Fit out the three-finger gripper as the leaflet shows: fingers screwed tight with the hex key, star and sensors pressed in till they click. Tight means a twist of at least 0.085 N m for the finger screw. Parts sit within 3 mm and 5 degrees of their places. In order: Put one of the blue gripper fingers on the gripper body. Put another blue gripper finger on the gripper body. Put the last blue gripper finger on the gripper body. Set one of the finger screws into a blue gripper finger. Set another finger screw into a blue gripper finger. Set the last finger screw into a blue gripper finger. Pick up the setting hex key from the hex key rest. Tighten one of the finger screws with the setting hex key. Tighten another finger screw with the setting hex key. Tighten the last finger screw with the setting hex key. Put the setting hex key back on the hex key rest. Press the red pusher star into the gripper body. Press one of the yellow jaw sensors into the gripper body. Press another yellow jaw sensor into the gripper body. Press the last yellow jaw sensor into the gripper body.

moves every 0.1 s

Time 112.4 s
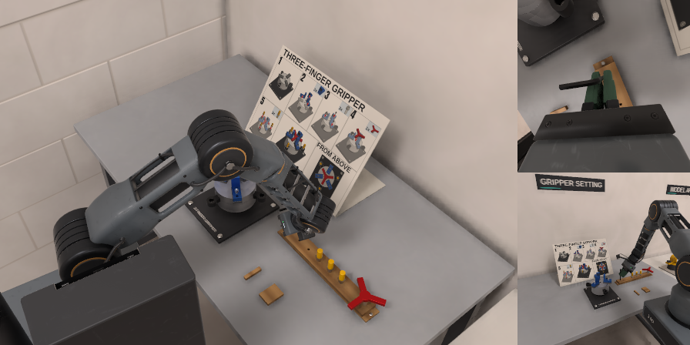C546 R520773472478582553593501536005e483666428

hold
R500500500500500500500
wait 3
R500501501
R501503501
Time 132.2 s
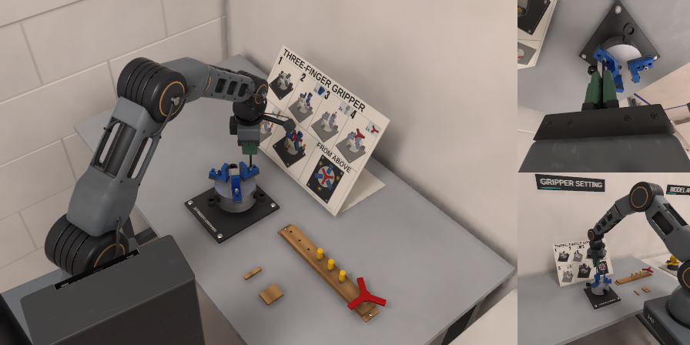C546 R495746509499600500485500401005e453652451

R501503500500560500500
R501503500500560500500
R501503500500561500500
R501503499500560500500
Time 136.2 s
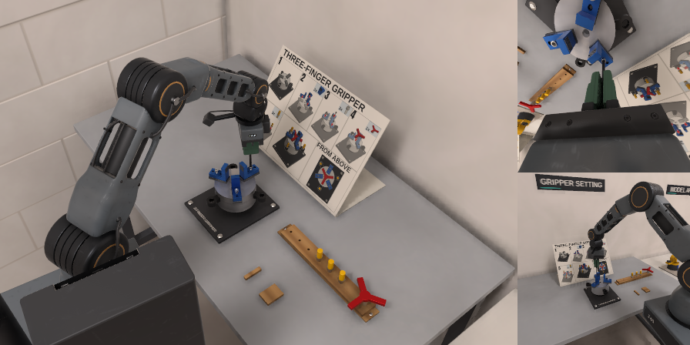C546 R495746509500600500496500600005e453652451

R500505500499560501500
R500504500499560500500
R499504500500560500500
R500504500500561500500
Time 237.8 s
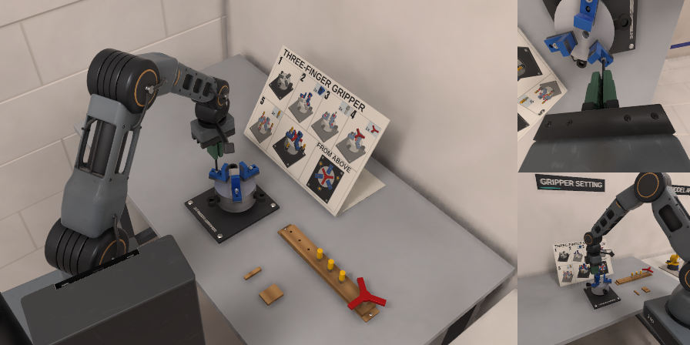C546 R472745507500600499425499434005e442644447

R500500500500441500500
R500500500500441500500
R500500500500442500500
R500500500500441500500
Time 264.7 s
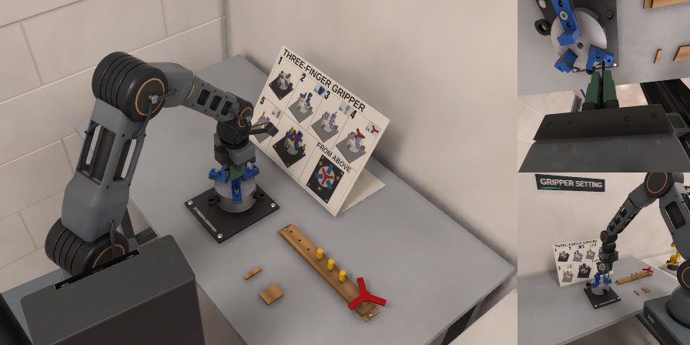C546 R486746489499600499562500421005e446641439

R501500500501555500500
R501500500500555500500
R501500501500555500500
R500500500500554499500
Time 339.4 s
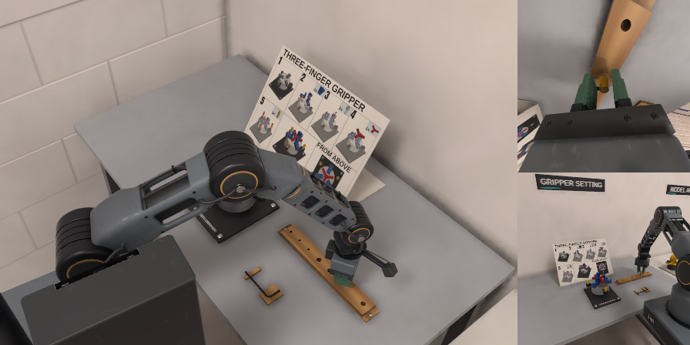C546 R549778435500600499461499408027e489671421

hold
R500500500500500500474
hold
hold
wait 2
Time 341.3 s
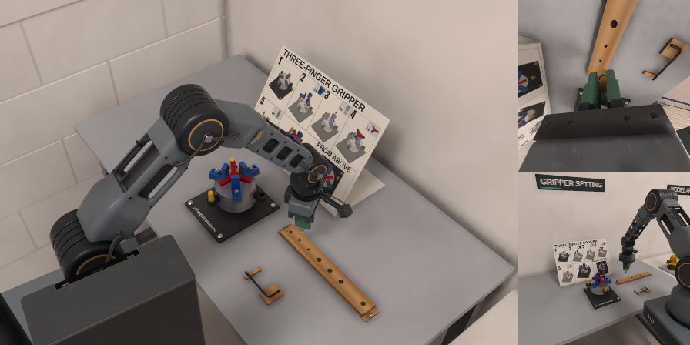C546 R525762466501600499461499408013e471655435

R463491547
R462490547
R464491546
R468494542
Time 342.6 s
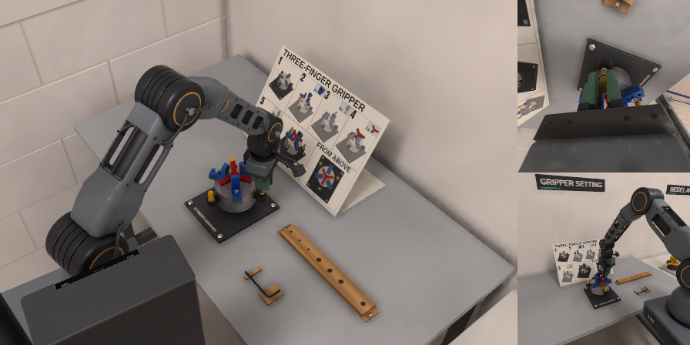C546 R503761494500600499461499408013e460655448

R499504497
R499505498
R499505499
R499505499
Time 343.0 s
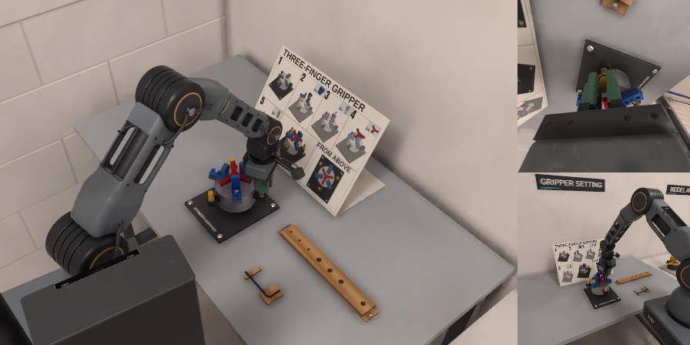C546 R503763493500600499461499408013e460656449

R499506499
R500506499
R500506499
R500505500
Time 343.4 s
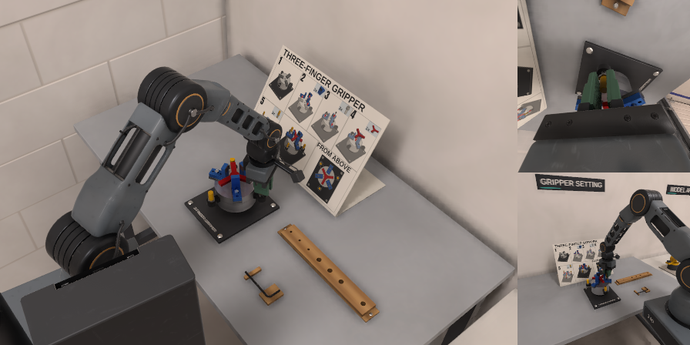C546 R503766493500600499461499408013e461657449

R500505500
R500505500
R500506500
R500507499
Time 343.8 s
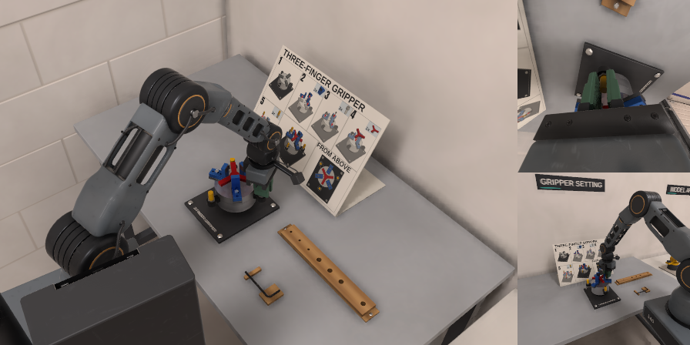C546 R503767493500600499461499408013e462658450

R500509499
R500511499
R500513499
R500500500
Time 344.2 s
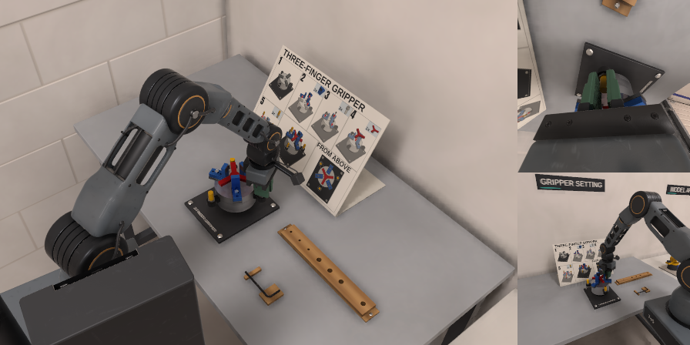C546 R503768493500600500461500408013e462658450

hold
hold
hold
hold
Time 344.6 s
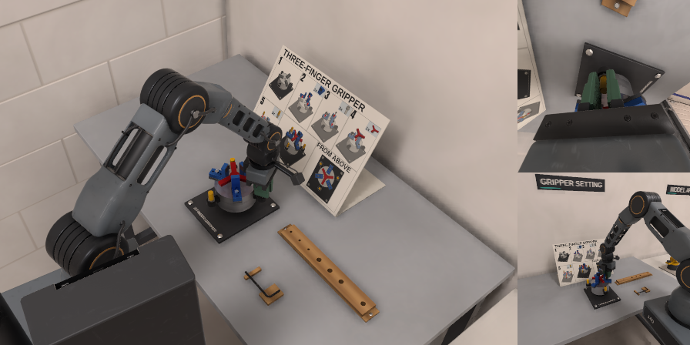C546 R503768493500600499461499408013e462658450

hold
R500498499
R500497499
R500496499
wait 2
R500499499
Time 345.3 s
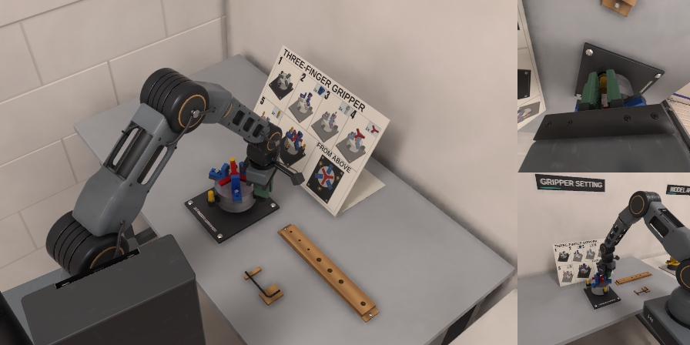C546 R503768493500600499461499408013e462658450

hold
hold
hold
R500500500
hold
hold
hold
R500500500500500500514
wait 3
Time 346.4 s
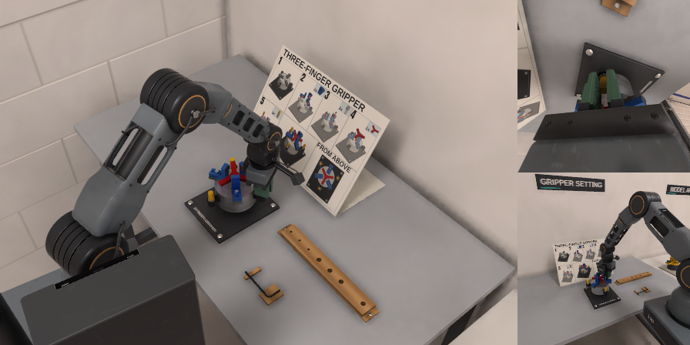C546 R503768493500600499461499408013e462658450

hold
hold
R500497500
R500485499
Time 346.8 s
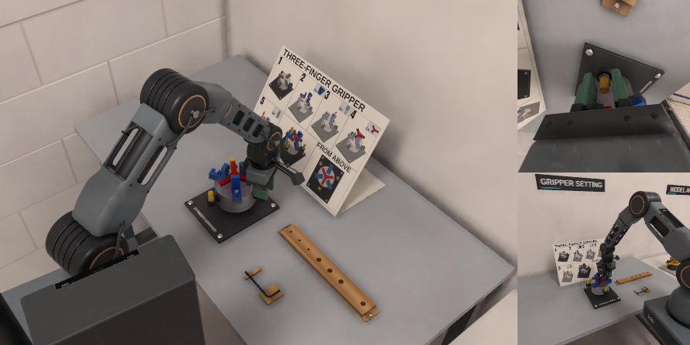C546 R503767493500600499461499408027e462658450

R498473500500500500540
R490465502500500500540
R481462505500500500540
R471459508500500500540
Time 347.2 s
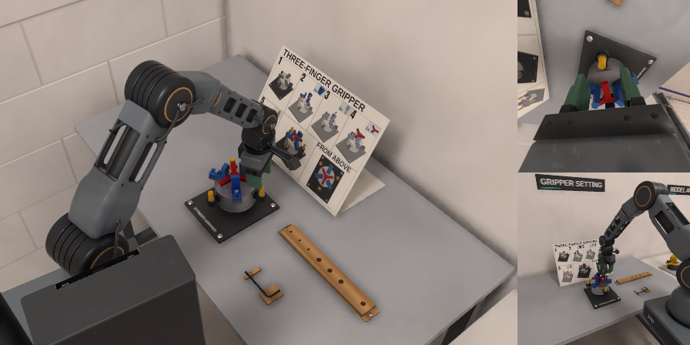C546 R499753494501600499461500408054e455650446

R463459509500500500540
R460459510
R460459510
R461460510
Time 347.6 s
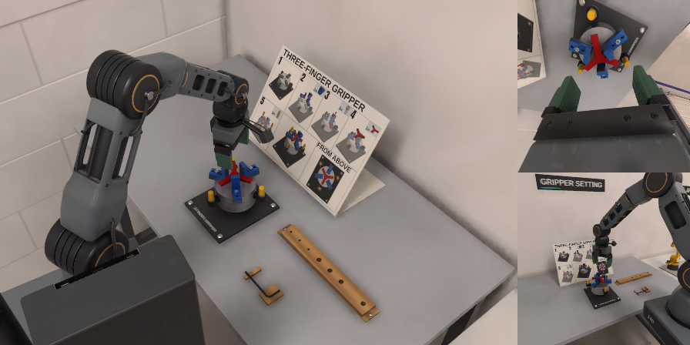C546 R482735499501600499461500408090e443640439

R465464509499500501500
R473472507
R482482505
R491491502
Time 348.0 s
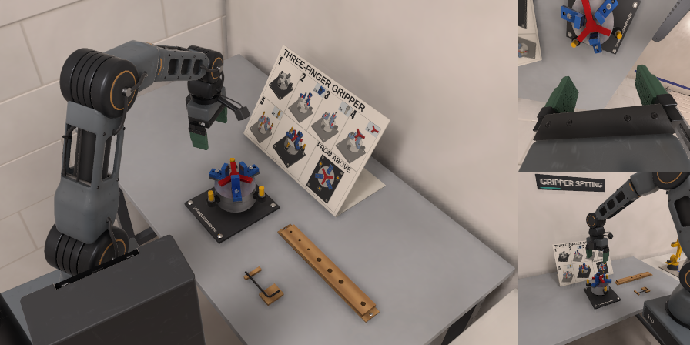C546 R470723502501600499461499408094e435636435

hold
hold
hold
hold
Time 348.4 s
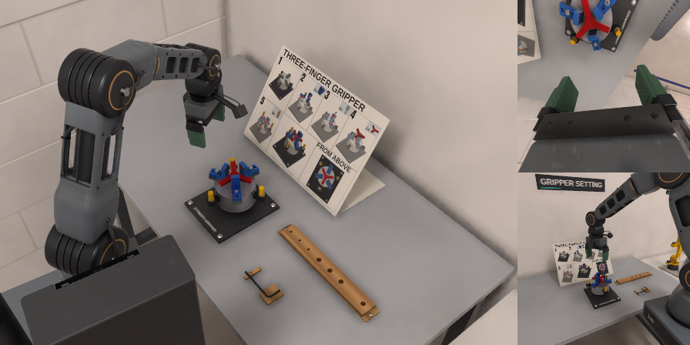C546 R470722502501600499461499408094e435636434

hold
hold
hold
hold
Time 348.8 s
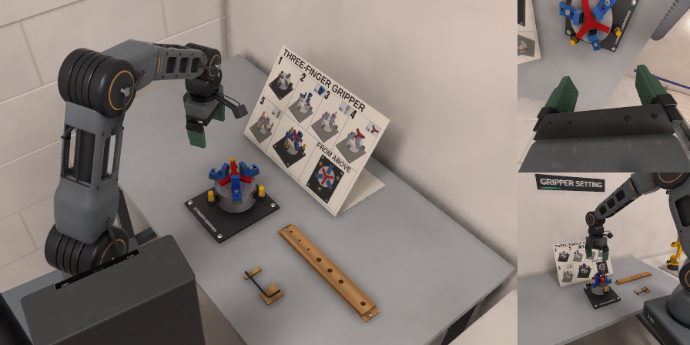C546 R470722502500600499461499408094e435636434

done
